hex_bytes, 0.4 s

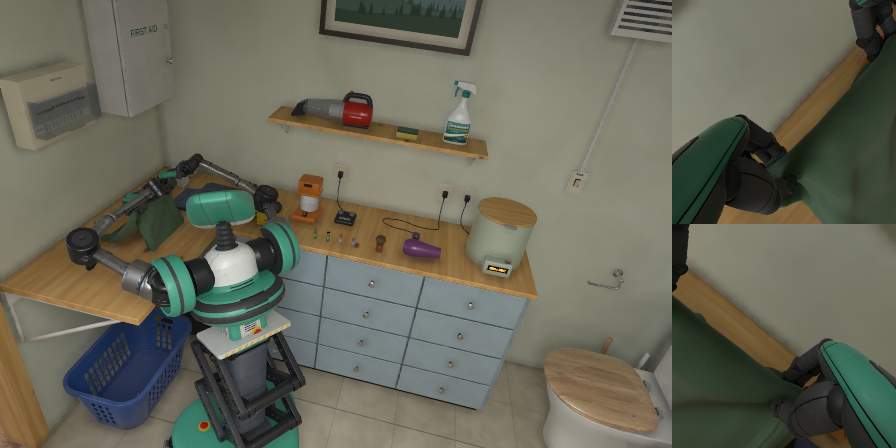R -653 982 1739, -21 98 3, -97 -22 14, 4, tips 16 41 123, 19 60 125, 4 60 125, -13 55 122, -28 56 109. L -699 983 1559, -18 98 11, 84 21 -50, 3, tips 16 -42 122, 19 -62 126, 3 -59 125, -13 -55 123, -28 -56 109. Base. Camera 2011, 5 52 85, 99 -10 0

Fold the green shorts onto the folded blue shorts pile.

80680263F6C280380DFFF80080080080080080080080080080080080080080080081C7F263F9357F57EEFFF800800800800800800800800800800800800800800800800800800
